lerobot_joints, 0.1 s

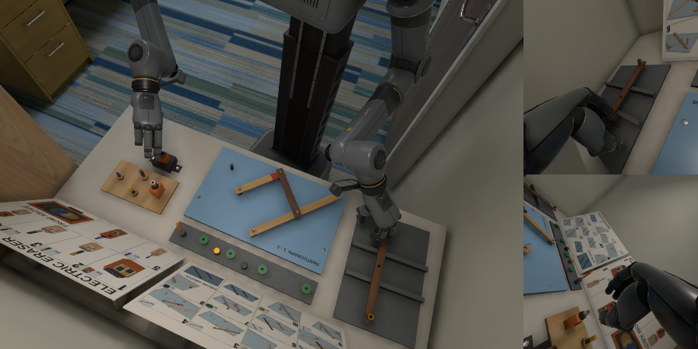R joints 17 62 -56 115 -10 -19 47, 533 -118 990, 46 11 -88, 58 72 39, 30, tips 17 23 123, 26 70 124, 6 70 124, -13 40 67. L joints -25 17 -3 116 -20 -83 81, 352 437 896, 0 0 -100, -25 -97 0, 29, tips 17 -24 124, 26 -69 125, 6 -69 125, -13 -40 66. Torso joints 800. Base. Camera 753 355 1696, -40 -25 -88, -57 82 3
{"right_j1.pos": 16.5, "right_j2.pos": 62.4, "right_j3.pos": -55.7, "right_j4.pos": 115.3, "right_j5.pos": -9.6, "right_j6.pos": -19.5, "right_j7.pos": 47.5, "right_grip.pos": 31, "right_thumb_x.pos": 17.0, "right_thumb_y.pos": 23.4, "right_thumb_z.pos": 123.2, "right_index_x.pos": 25.6, "right_index_y.pos": 69.9, "right_index_z.pos": 124.4, "right_middle_x.pos": 5.6, "right_middle_y.pos": 70.3, "right_middle_z.pos": 124.1, "right_ring_x.pos": -13.1, "right_ring_y.pos": 40.1, "right_ring_z.pos": 67.1, "left_j1.pos": -25.0, "left_j2.pos": 17.2, "left_j3.pos": -3.3, "left_j4.pos": 115.9, "left_j5.pos": -20.5, "left_j6.pos": -83.1, "left_j7.pos": 80.9, "left_grip.pos": 30, "left_thumb_x.pos": 17.1, "left_thumb_y.pos": -24.2, "left_thumb_z.pos": 123.7, "left_index_x.pos": 25.5, "left_index_y.pos": -69.3, "left_index_z.pos": 125.0, "left_middle_x.pos": 5.6, "left_middle_y.pos": -69.3, "left_middle_z.pos": 124.8, "left_ring_x.pos": -13.1, "left_ring_y.pos": -40.3, "left_ring_z.pos": 66.5, "t1.pos": 799.8, "forward.pos": 0.0, "left.pos": 0.0, "turn_left.pos": 0.0}

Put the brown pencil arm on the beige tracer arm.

{"right_j1.pos": 16.6, "right_j2.pos": 62.6, "right_j3.pos": -55.7, "right_j4.pos": 115.5, "right_j5.pos": -9.5, "right_j6.pos": -19.5, "right_j7.pos": 47.5, "right_grip.pos": 32, "right_thumb_x.pos": 17.1, "right_thumb_y.pos": 22.9, "right_thumb_z.pos": 123.3, "right_index_x.pos": 25.6, "right_index_y.pos": 70.2, "right_index_z.pos": 124.4, "right_middle_x.pos": 5.6, "right_middle_y.pos": 70.5, "right_middle_z.pos": 124.2, "right_ring_x.pos": -13.1, "right_ring_y.pos": 40.4, "right_ring_z.pos": 66.6, "left_j1.pos": -18.4, "left_j2.pos": 13.9, "left_j3.pos": 2.3, "left_j4.pos": 109.7, "left_j5.pos": -22.5, "left_j6.pos": -91.6, "left_j7.pos": 88.5, "left_grip.pos": 30, "left_thumb_x.pos": 17.2, "left_thumb_y.pos": -24.3, "left_thumb_z.pos": 123.7, "left_index_x.pos": 26.1, "left_index_y.pos": -69.3, "left_index_z.pos": 125.0, "left_middle_x.pos": 5.6, "left_middle_y.pos": -69.3, "left_middle_z.pos": 124.8, "left_ring_x.pos": -13.3, "left_ring_y.pos": -40.7, "left_ring_z.pos": 66.1, "t1.pos": 798.8, "forward.pos": 0.0, "left.pos": 0.0, "turn_left.pos": 0.0}
